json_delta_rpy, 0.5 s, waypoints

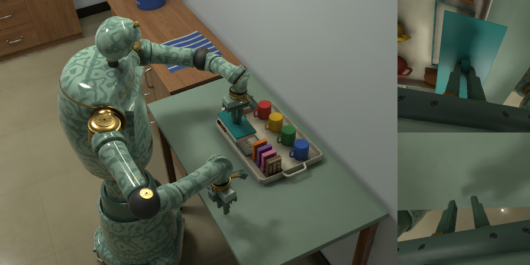R 448 -316 847, 0 0 -100, 61 -79 1, 27. L 505 59 928, -9 1 -100, -88 -46 8, 13. Base. Camera 526 -1292 2110, -10 73 -67, 99 4 -10

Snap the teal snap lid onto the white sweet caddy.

{"right": {"position": {"x": 0.1, "y": -0.4, "z": -0.2}}, "left": {"position": {"x": 15.0, "y": 0.6, "z": -20.0}, "rotation": {"roll": 0.2, "pitch": -0.2, "yaw": 0.0}, "grip": 0.00}}
